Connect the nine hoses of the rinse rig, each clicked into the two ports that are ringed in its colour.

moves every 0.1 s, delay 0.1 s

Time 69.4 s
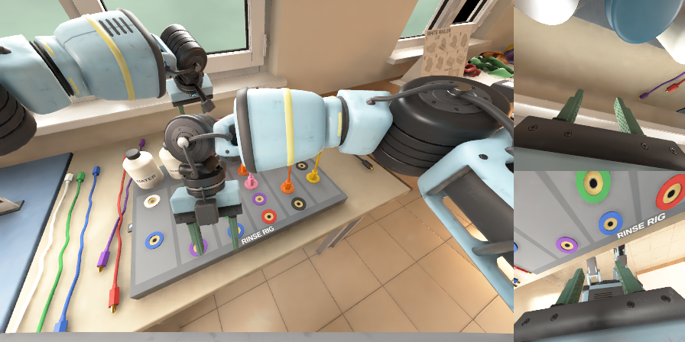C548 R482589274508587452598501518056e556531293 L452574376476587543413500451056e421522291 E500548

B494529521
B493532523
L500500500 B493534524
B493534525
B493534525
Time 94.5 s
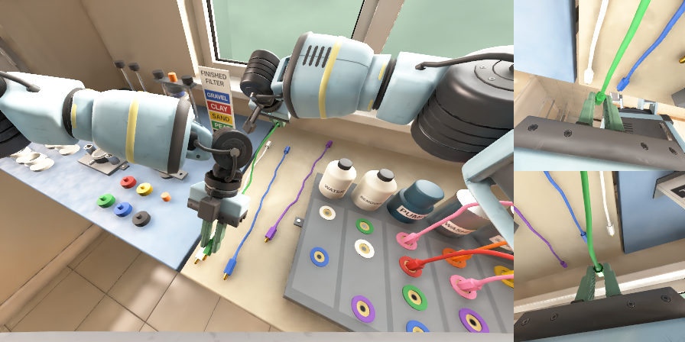C548 R519575366529582549414499551016e565525293 L478595278478583448592500461016e420522290 E500548

R513473484491516506500 L488488517510501496500
R514476484491516507500 L489489518509501496500
R515478485492516507500 L491491519509502496500
R515480485493516507500 L493492520510502496500
R514483484494517508500 L496492521510501496500
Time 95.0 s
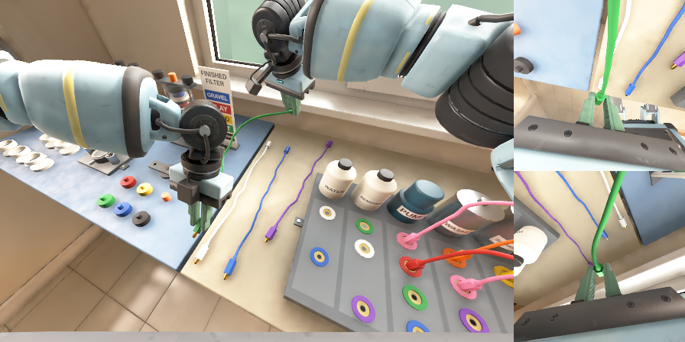C548 R527561357529592526433500574016e568518291 L472589288484592465591500459016e410516285 E500548

R514484485494517508500 L498493522509501496500
R514486485494516508500 L500494522509501496500e496493495
R513488485495516509500 L502494523509501496500
R513491485496516509500 L504495524509501496500
R513492486496516509500e521496495 L506496525510501496500
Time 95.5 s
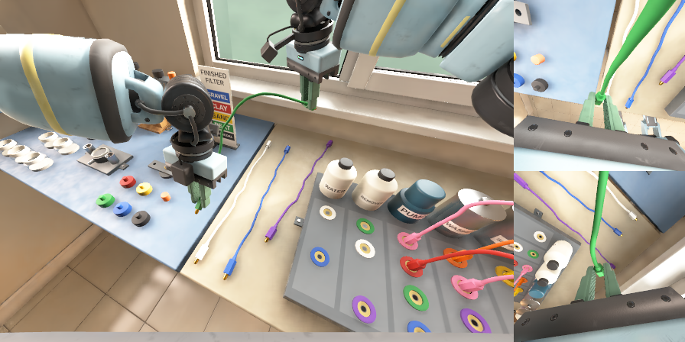C548 R534553349519598509459500591016e576514289 L472585300491598481590500457016e407512282 E500548

R512495487496516510500 L507497525510501496500
R511497487497516510500 L509497524509501496500
R511500487498516510500 L511498525509501495500
R511501487499516510500 L512499525509501495500
R510503488499516510500 L513500525509501496500
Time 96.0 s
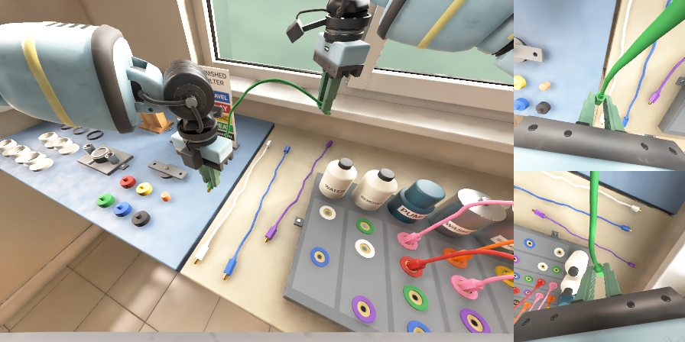C548 R541551342502600501488500599016e589515286 L477583313499600499590500456016e407512283 E500548

R509504489499516510500 L515500525510502496500e509498503
R508506489500516510500 L516500525510502495500
R507506489501516510500 L516500524509501495500
R507507490502516511500 L517501524509501496500
R506507491502516511500 L518501524509501496500
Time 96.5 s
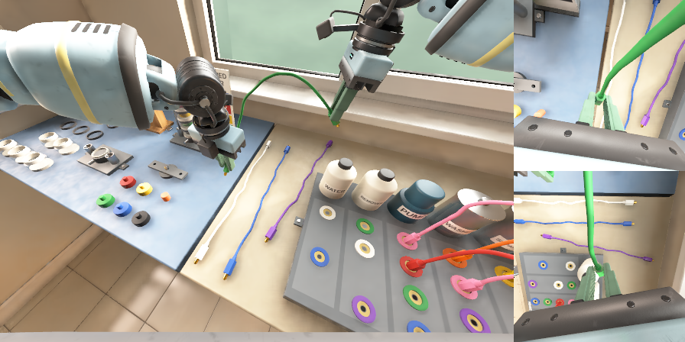C548 R545553336484599503519500598016e605519280 L485584327508599515589500454016e412513285 E500548

R506508491503516510500 L519501523509501495500
R505508491503515509500 L519501522509501495500
R503508493503514508500 L518500519509501496500
R503507494503512507500 L516500517508501496500
R502505496503510506500 L513501513506501497500
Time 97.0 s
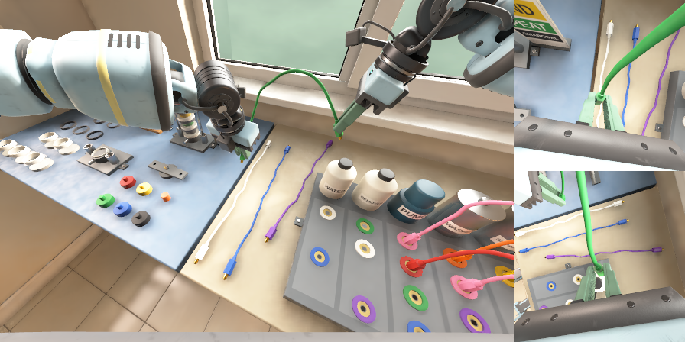C548 R548558331470594516546500589016e619525272 L495584338516594531588501452016e418515288 E500548

R501504497503508505500 L509501510504500497500
R500503498502505503500 L507500507503500498500
R500502498501503502500 L504500504502500499500
R500501499 L502500502
Re501496498
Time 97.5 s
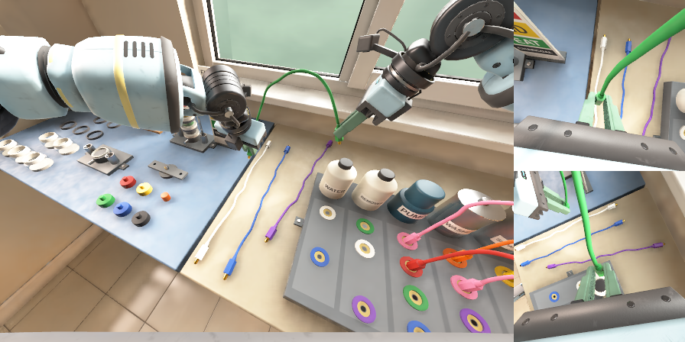C548 R548560330465591523556500583016e624528267 L499584342520591536588500452016e420517289 E500548

hold
hold
B500501499
B498503493
B494508483
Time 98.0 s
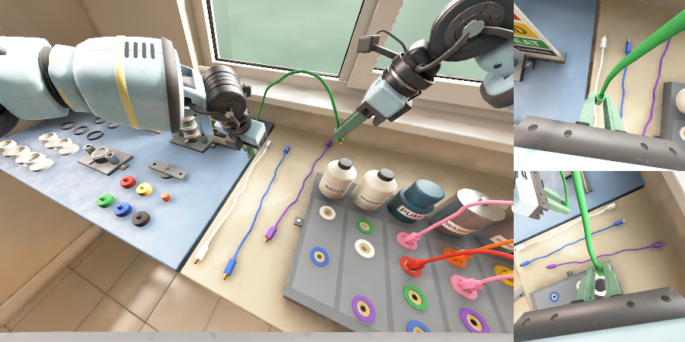C548 R548560330465591523556500583016e624527267 L499584342520591536588500452016e420517289 E500548

L500499499 B489514470
B484521458
R499499499 B481526448
B479530439
B477533432
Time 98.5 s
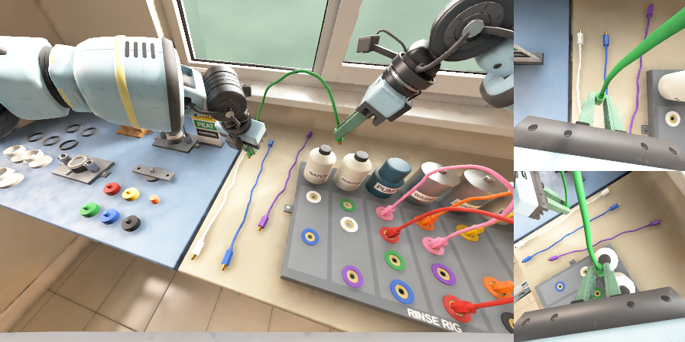C548 R548560330465591523556500583016e624527271 L500584342520591536588500452016e420517288 E500548

B476536427
B475537425
B475538424
B475537426
B476534430
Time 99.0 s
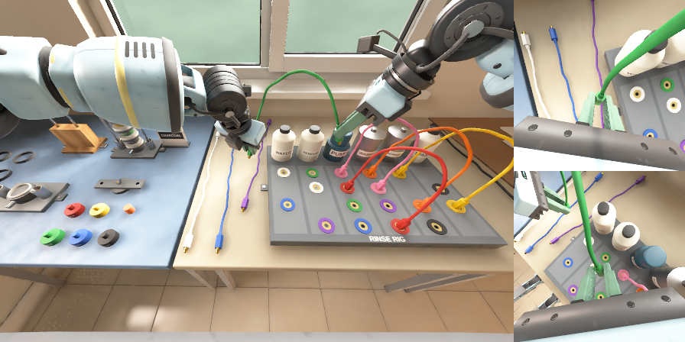C548 R548560330465591523556500583016e624527272 L500584342520591536588500452016e420517288 E500548

B478531437
B481527445
B485522454
B488517465
B492511477
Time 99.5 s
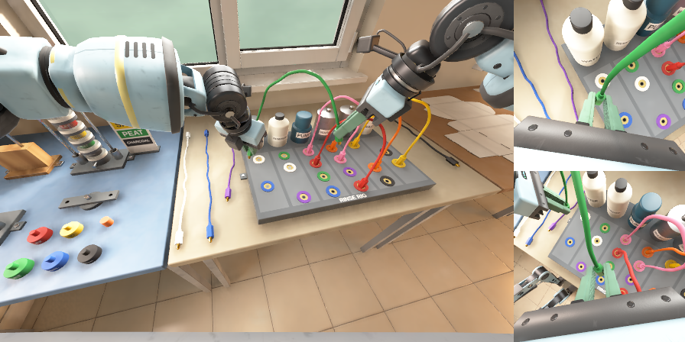C548 R549560330465591523556500583016e625527270 L500584343520591536588500452016e420517289 E500548

B496505489
hold
hold
hold
hold
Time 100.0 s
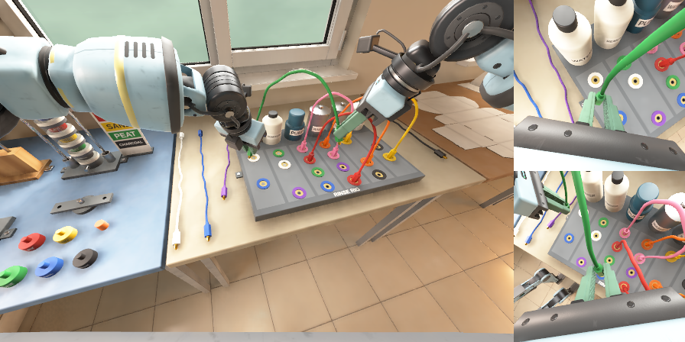C548 R548560330465591523556500583016e624527267 L500584342520591536588500452016e420517289 E500548

R500501499501502501500 L502500502501500499500
R500503499501504502500 L505500505502500499500
R501505498502507503500 L509501508504501498500
R501506497504509505500 L512501510505501497500
R501508497505512506500 L515501513507501497500
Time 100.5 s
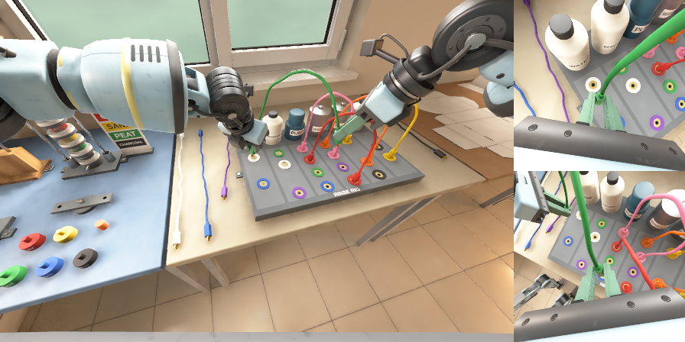C548 R549561329464589528562500578016e626528266 L502585345522589540587500451016e422518289 E500548

R501509497506514506500 L518501514508501496500
R500510498507514506500 L519501515508501495500
R499511499507514506500 L518501514508501495500
R499512500507514506500 L517501513508501496500
R499512501507515506500 L516502512508501496500
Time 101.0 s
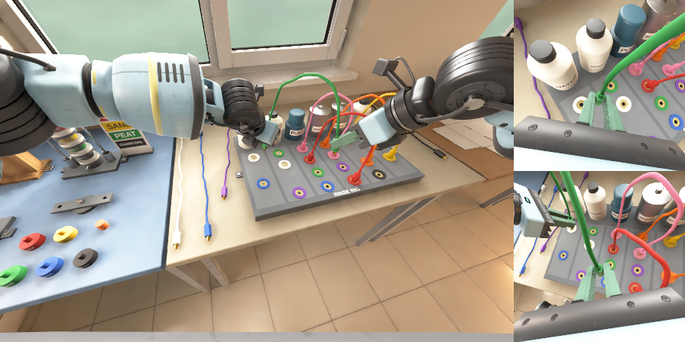C548 R549567328465580548580500560016e632532259 L512585352530581551586500450016e427521291 E500548

R499512502507515505500 L516502511508501495500
R498513503508515504500 L515502510508501495500e509504502
R498516505507515503500 L515502508507501496500e509505502
R499519507506515502500 L515501507506501497500e508507502
R501525510505512501500 L510503505504501498500
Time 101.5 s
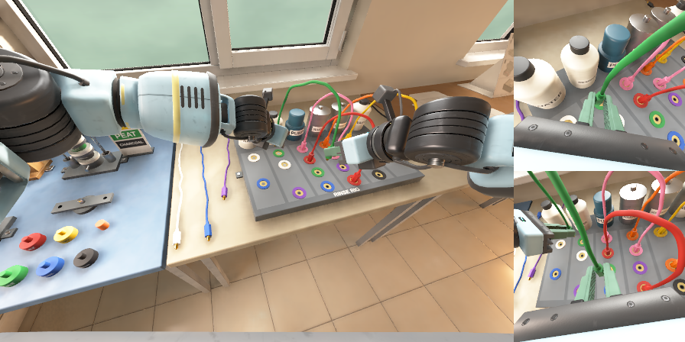C548 R548575330475571566594500535016e632537259 L520587358537570561586500448016e432525293 E500548

R504529512502508501500e495512507 L504504503
R506526511501504501500e499509502 L500504501501500499500
R507520509 L499503500
R506514507 L499501500500500500500
R504509505
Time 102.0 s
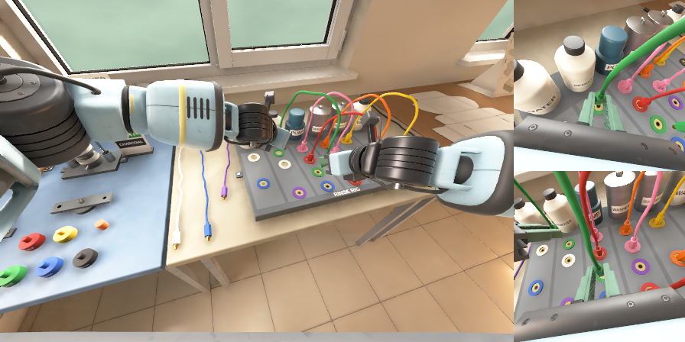C548 R550587335481568571597500525016e630543262 L522588359539568563585500448016e433527293 E500548

hold
hold
hold
hold
R499503501499500499500 L502504499
R497506502 L503507499
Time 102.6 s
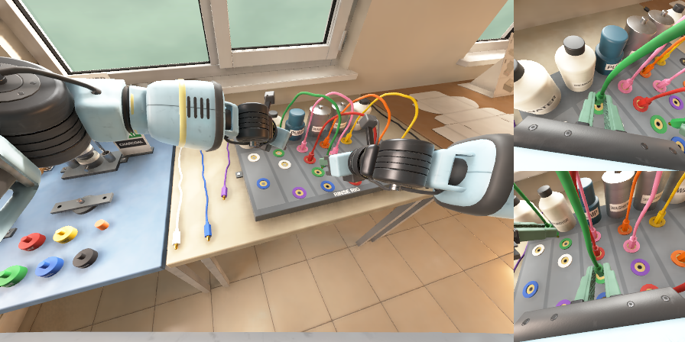C548 R551589336481568571597500526016e631544262 L522588359538568563585500448016e433527293 E500548

R496508503 L503510499500500501500
R497509502499500500500 L503511499
R498509501 L502510499
R499508500 L501509499
R500507500 L500508499
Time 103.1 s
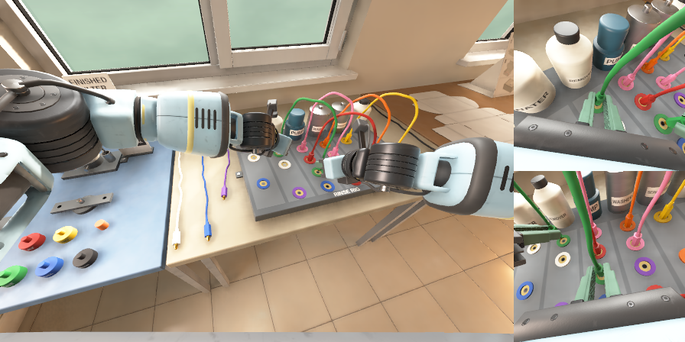C548 R549593337482569570597500526016e629546264 L523593358538568563585501448016e435530294 E500548

R500506500 L500507500
R500505500 L500505501
R500504500 L500504500
R500504500
hold
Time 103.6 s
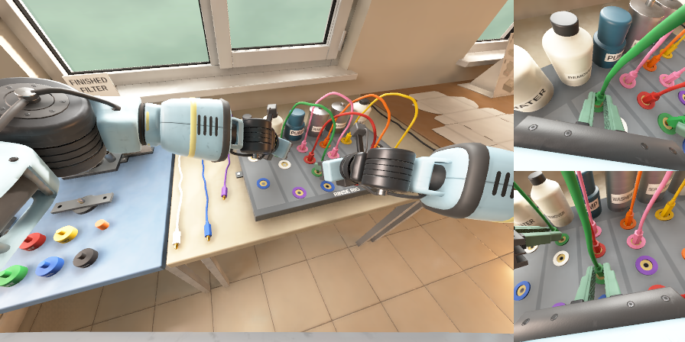C548 R549595338482569570597500525016e629547264 L524596358538568563585501448016e435533294 E500548

hold
R500507500 L500506500e502500500
R500511499 L500509500e501503500
R501514499 L500512499e501504500
R501517499 L499515499
R501520499 L499518499
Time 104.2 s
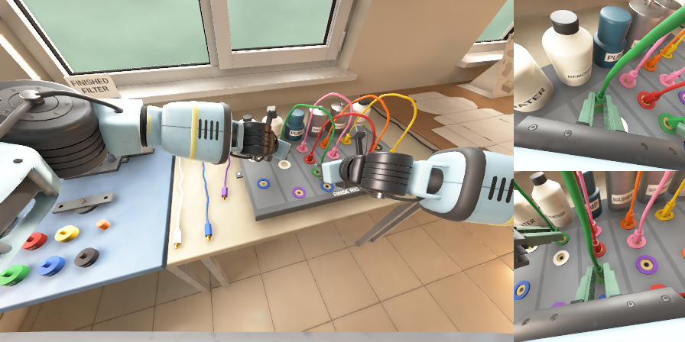C548 R550597338481567572597500526016e629548265 L524597359539566564585501448016e436534295 E500548

R501521499 L499520499
R501524499 L498522499
R501526499 L498525498
R501527500
hold
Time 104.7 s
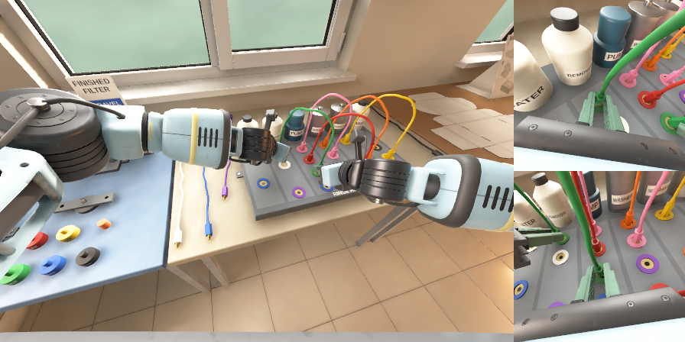C548 R550597338481564574597499525016e629550265 L524598359540564566585501448016e435536296 E500548

hold
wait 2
R502526499 L498528499
R502528499 L498531499
R502529499
L498529499
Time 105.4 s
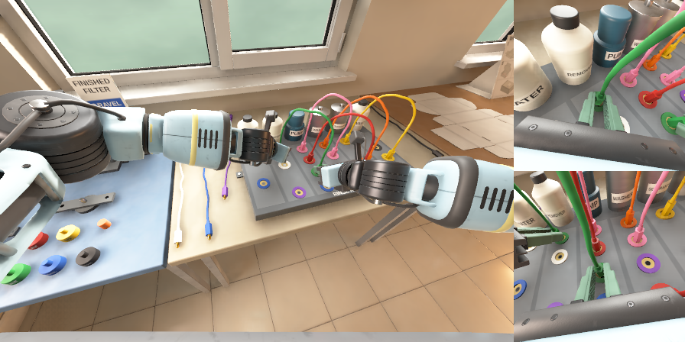C548 R550598339481564574597499526016e629551265 L524599360540564566585501448016e435537296 E500548

hold
hold
R502530499 L499530500
L499531500
hold
R502531499 L498531500
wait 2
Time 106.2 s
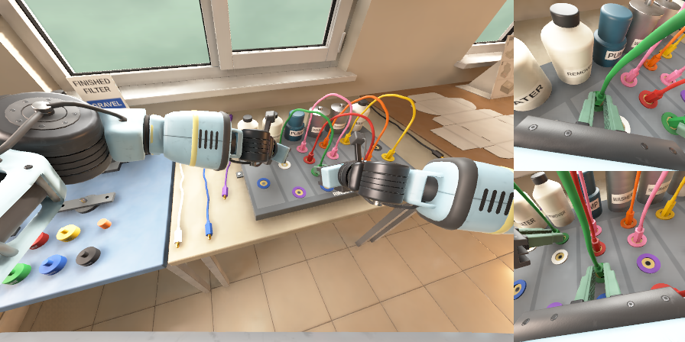C548 R550598339481563575597499526016e630552265 L524599360540564566585500448016e435537296 E500548

R502521500e495497506 L499521500
R501513501 L500513501
R500506502 L500506501e507492500
R500500502 L500501501e504491499
R500499502 L500499501
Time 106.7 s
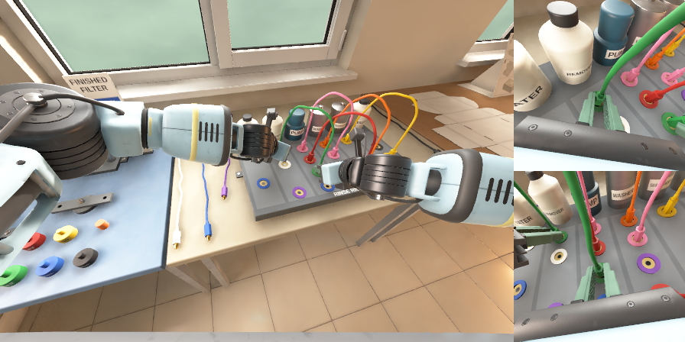C548 R549598337481568571597500526016e629548264 L524598358539567563585500448016e435534294 E500548

hold
L500499500
hold
R500500500
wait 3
R500500500500500500514 L500499500501500500514
hold
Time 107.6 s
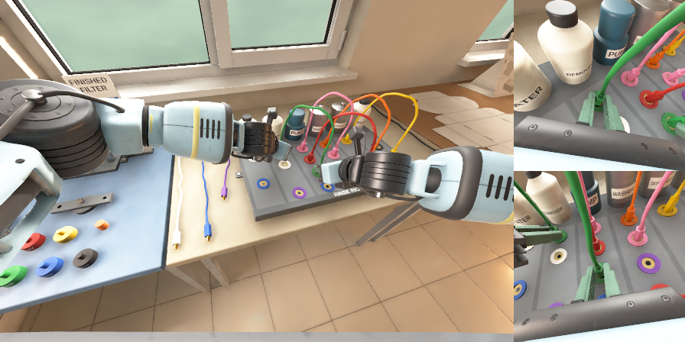C548 R549598337481569570597500526016e628548264 L524598358538568562585500448016e436533294 E500548

hold
hold
hold
R501496498 L498499497
R501489494 L496495494
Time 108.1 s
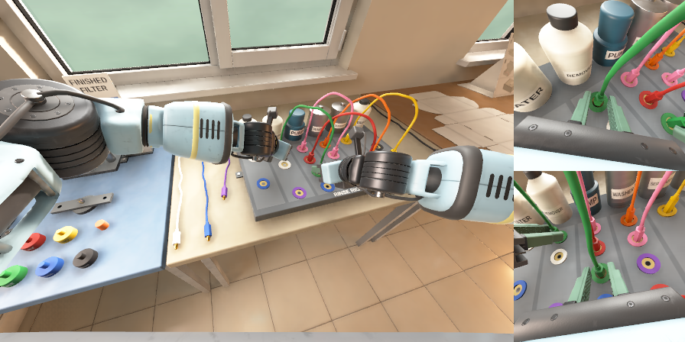C548 R549598337481569570597500526030e628548264 L524598358538568563585501448030e436533294 E500548

R503480489 L494490490
R504474483 L491486485
R506466478 L488481481
R507459475e512480484 L487477477
R507455474e511478484 L487475477e480478493
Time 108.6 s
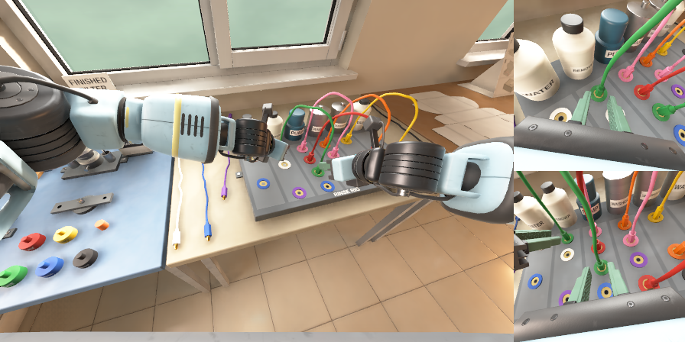C548 R551586330481569570597500526030e632543259 L519591352538568563585501448030e429528293 E500548

R506455474e509479484 L487475478499500500500e483478492
R505454477498498499500 L488475480498500501500e484478491
R505454480496495499500 L489474482496500502500e487476490
R505457484494491498500 L490476486494500503500
R504461489492487497500 L492478489492501504500
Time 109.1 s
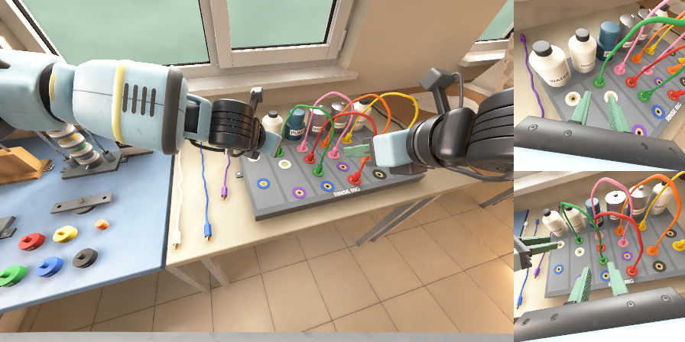C548 R555560317480571567596500529030e637532251 L513577340537570561585501448030e420516288 E500548

R503468493490485496500 L492483493491501506500
R502474497490485495526 L492485497491501506526
R502479499490485495500 L492488499490501506500
R503481500491484494500 L492489499490501505500
R504483501492484494500 L490491498491501505500
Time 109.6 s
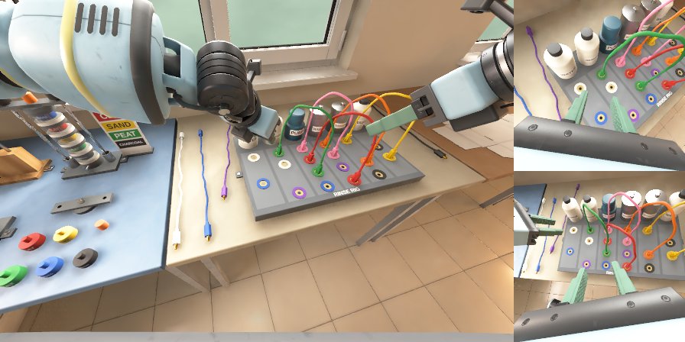C548 R556543314470583548585500553052e636525251 L508568337530582549584501446049e419508285 E500548

R504485502492485493500 L488492497491501506500
R504487503492485492500e487487514 L487493496491500506500
R504488504493485492500 L486494495491501506500
R505491505493485492500 L485494494491501506500
R506492506494485492500 L484495493491501506500
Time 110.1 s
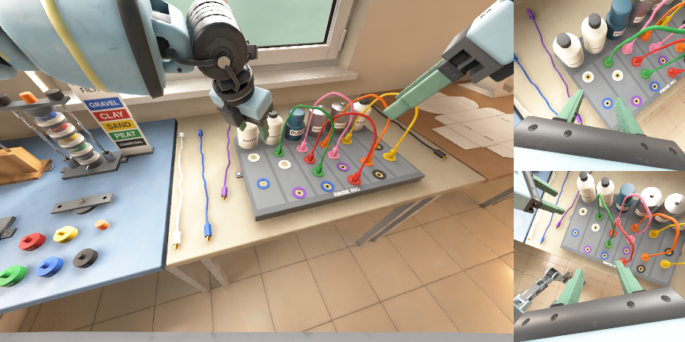C548 R559535315471592526566500575056e630519258 L501563335522592533583500444056e419507285 E500548

R506494508494485491500 L483497491491500506500
R506496509495485490500 L482498489491500506500
R505498511495485490500 L482499487491501506500e496495496
R505499513496485490500 L483500485491501506500
R504500515497485490500 L484500483491501506500
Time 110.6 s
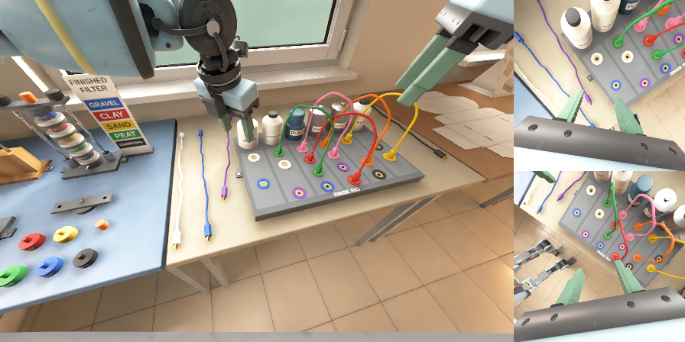C548 R562532319482598508541500591056e621515267 L492561330512598517582500443056e417505283 E500548

R504500517497485490500 L484500481491501506500
R502500519497485490500e477485511 L484500480491501506500
R501500520498485489500e476483509 L485500478491501506500
R500499521500485489500e475487511 L487500477491501506500
R498500522500485489500e473489511 L489500475491500506500
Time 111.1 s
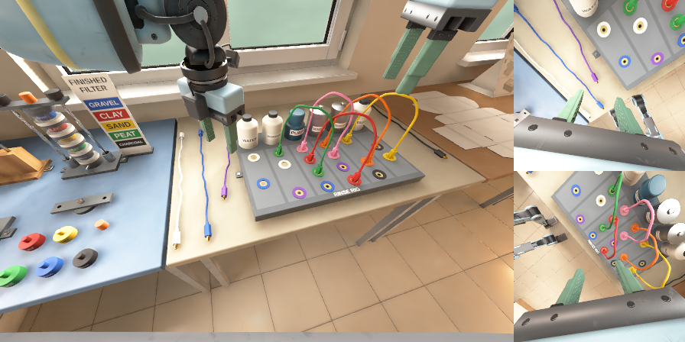C548 R563532329500600500514500599056e609509274 L483561320500600501581500441056e415504282 E500548

R497501524500485489500e471486509 L491501475491500506500
R495501525501485489500e471489508 L493501474492501506500
R494501523502486491500 L495501476492501506500
R494503520501488492500 L496501478493501505500
R495504517501490493500 L498502483494501504500
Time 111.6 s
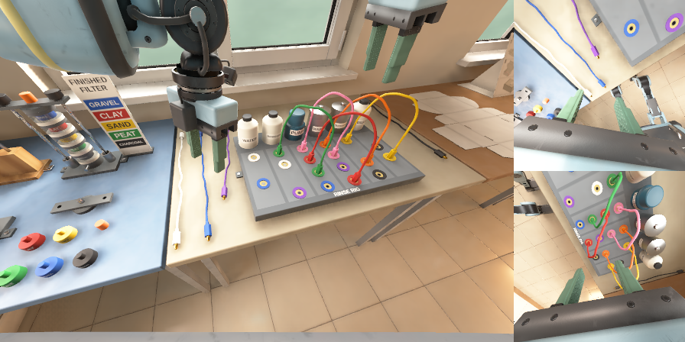C548 R561532341519598503486500599056e594503279 L478562306489598486580500440056e414503281 E500548

R495504513502492494500 L499502487495500503500
R497503509502494496500 L500502490496500503500
R498502506501496498500 L500501493
R499501503
R499501501
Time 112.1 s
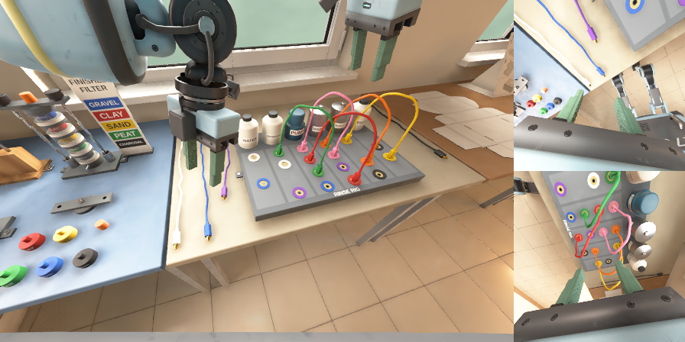C548 R559534347527596508472500596056e587504282 L478563299483596478579500439056e415503281 E500548

L500500500
hold
hold
B501498504
B504495513
B507490523
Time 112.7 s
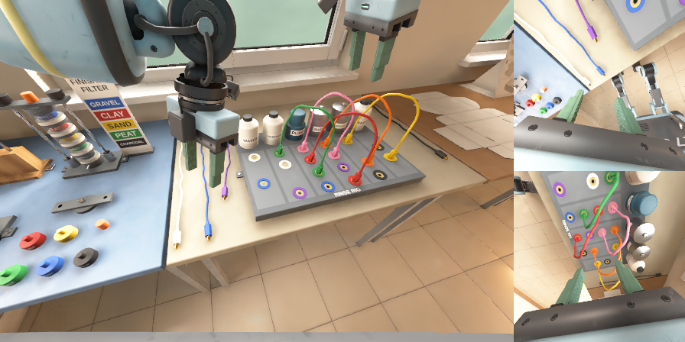C548 R559534348527596508472500596056e587504282 L478563299483596478580500439056e415503282 E500548

B511486534
B514482544
B517478552
B519475560
B521473567
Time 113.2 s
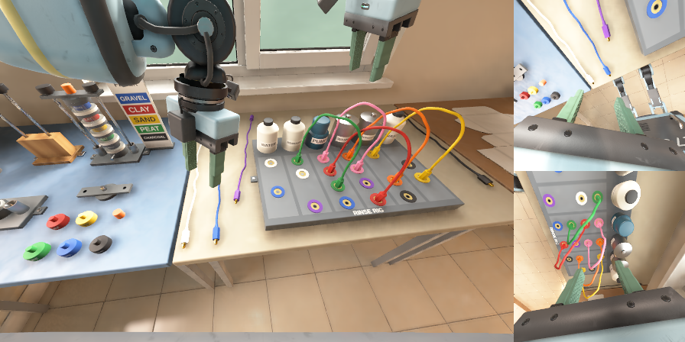C548 R559534348527596508472500596056e587504279 L478563299483596478580500439056e416503282 E500548

B523471572
B525470576
B526469578
B526469579
B526469579
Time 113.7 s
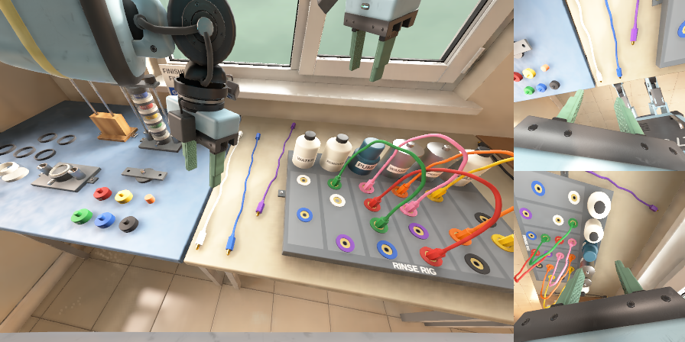C548 R559534348527596508472500596056e587504278 L478563299483596478580500439056e416503283 E500548

B525469577
B524470574
B522472569
B520475563
B518478555
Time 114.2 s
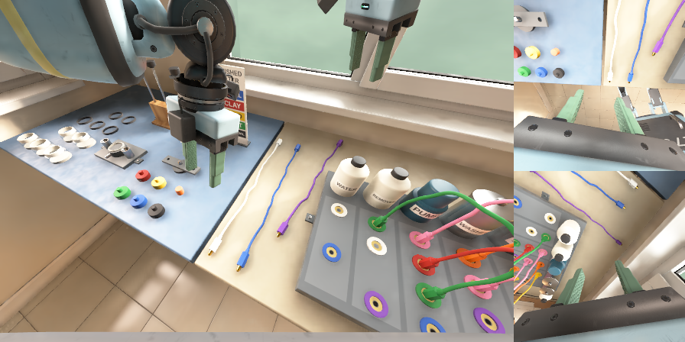C548 R559535348527596508472500596056e587504279 L478563299483596478580500439056e416503282 E500548

B515481547
B512485538
B509489528
B505493517
hold
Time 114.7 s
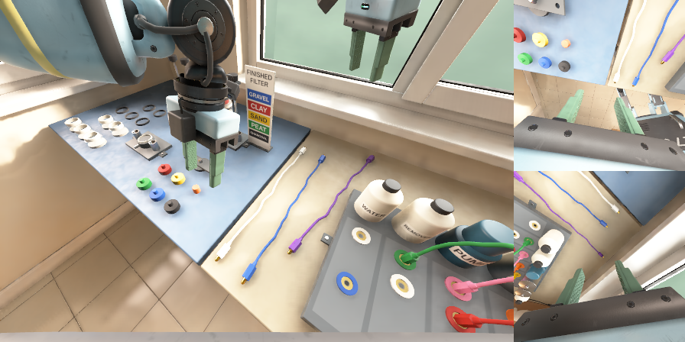C548 R559535348527596508472500596056e587504281 L478563299483596478580500439056e415503281 E500548

L500500499
hold
hold
hold
hold
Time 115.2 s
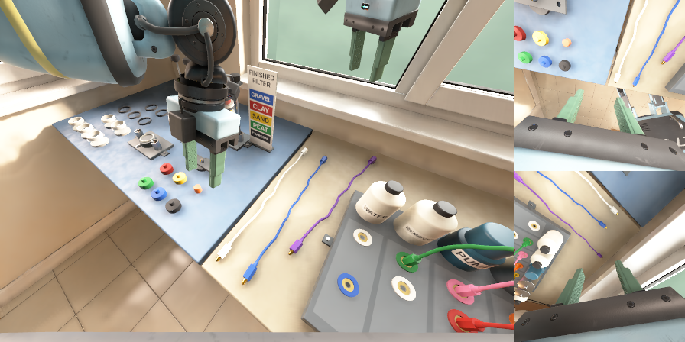C548 R559534348527596508472500596056e587504282 L478563299483596478580500439056e415503281 E500548

hold
R498501503500498499500 L500501497499500501500
R497504507501496497500 L500502493498500502500
R494508512502493495500 L500504488496500503500
R491510516503490493500 L501506484494501504500
R488515519504487491500 L502508481492501506500
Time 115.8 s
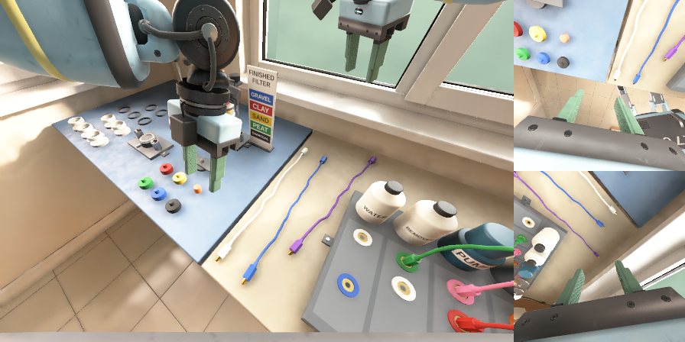C548 R557536351530595511466499594056e584505283 L478563296481595475580500439056e416503282 E500548

R486520522505485490500 L503511479491500507500
R486525522505485490500 L504514479491500507500
R486528520506485491500 L504515481491500507500
R486532517507485491500 L505516484491500506500
R488535515507485491500 L506518486491500506500
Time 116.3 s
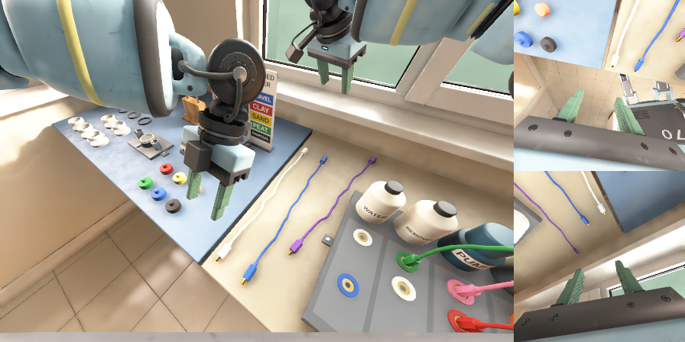C548 R550548361541587529442500582056e578509287 L479570285469587461579500439056e423507285 E500548

R489541513507485492500 L505523488491501507500e519515509
R491547511507487493500 L504526491492501506500e519517509
R495551507506490495500 L503527495494500505500e513519508
R498552503504492496500 L501527498496500503500e511519507
R500548501503495498500 L500526499497500502500e508515505
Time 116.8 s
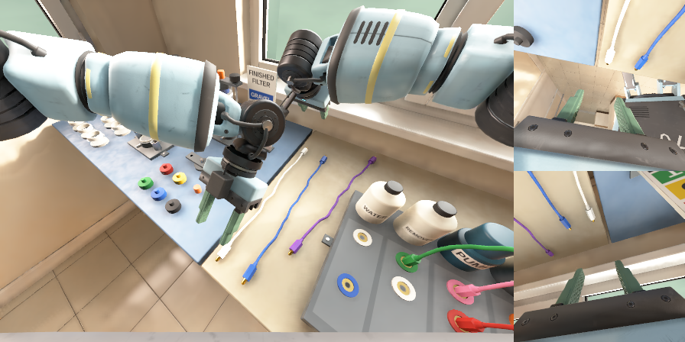C548 R545571368543575550424500565056e580519290 L482582279460576449578500438056e432516290 E500548

R500541500502497499500 L501522500e506513504
R500533500 L501518501
R500527500 L500514500
R500517500 L499509500
R500511499 L500506500
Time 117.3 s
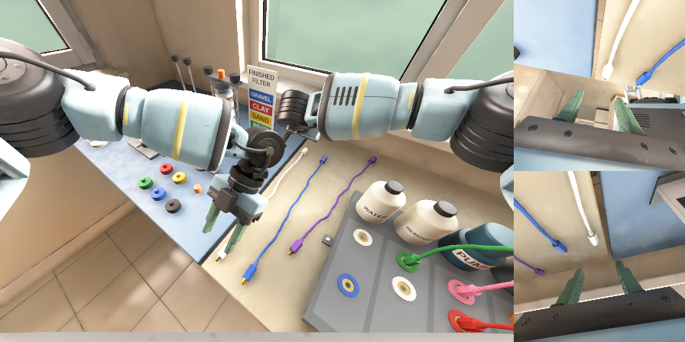C548 R545592368542573554421500561056e581529292 L482593279458574447578500438056e435523292 E500548

R500505500 L500503500
hold
L500500500
hold
R500501500500500500479 L501501500500500500479
